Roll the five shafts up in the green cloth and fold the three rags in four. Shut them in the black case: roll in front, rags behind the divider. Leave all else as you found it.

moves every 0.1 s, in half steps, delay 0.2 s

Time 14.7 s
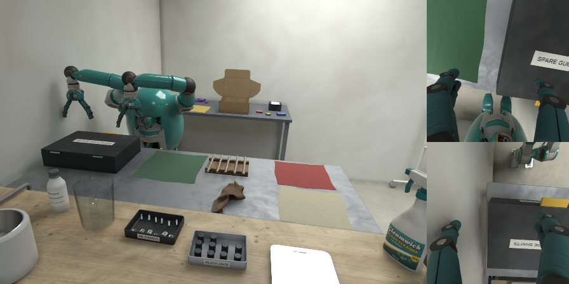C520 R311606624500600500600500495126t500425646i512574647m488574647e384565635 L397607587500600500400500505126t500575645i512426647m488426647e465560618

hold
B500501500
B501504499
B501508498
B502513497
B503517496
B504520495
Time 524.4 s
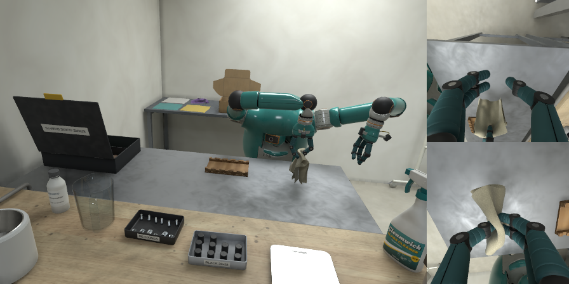C520 R594614529500600499405500530000t500492644i512508645m488509645e525562559 L654613515483598503483500401026t500522645i512479647m488479646e713568568

R458470520500530500500
R459472522502526499500
R465476517502522499500
R474482513501516502500
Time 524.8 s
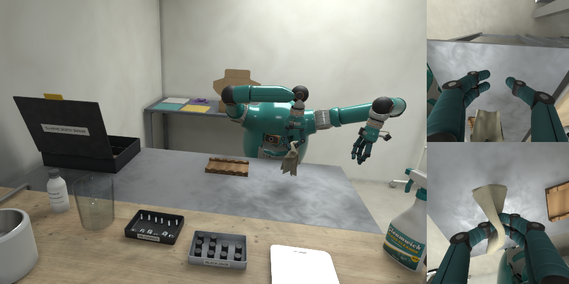C520 R585607534500600500413500549000t500492644i512508645m488509645e516558564 L654613515483598503483500401026t500522645i512479647m488479646e713568568

R488492507501508502500
hold
hold
hold
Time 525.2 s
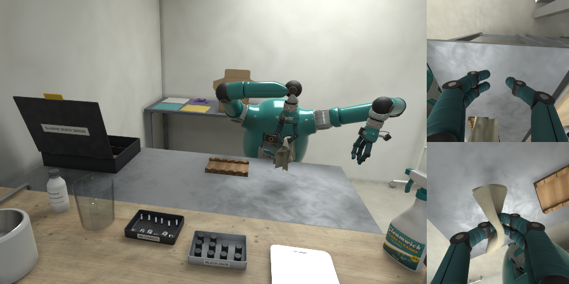C520 R581604536500600500418500557000t500492644i512508645m488509645e513557565 L654613515483598503483500401026t500522645i512479647m488479646e713568568

hold
hold
hold
hold
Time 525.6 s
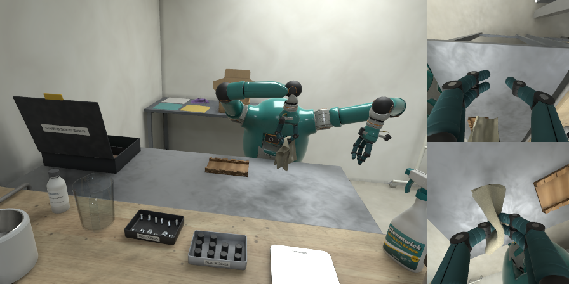C520 R581604536500600500418500557000t500492644i512508645m488509645e513557565 L654613515483598503483500401026t500522645i512479647m488479646e713568568

hold
hold
hold
hold
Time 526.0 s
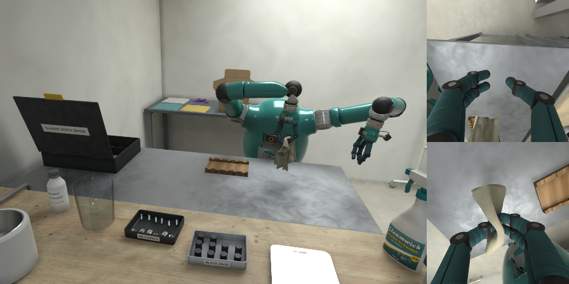C520 R581604536500600500418500557000t500492644i512508645m488509645e513557565 L654613515483598503483500401026t500522645i512479647m488479646e713568568

hold
hold
hold
hold
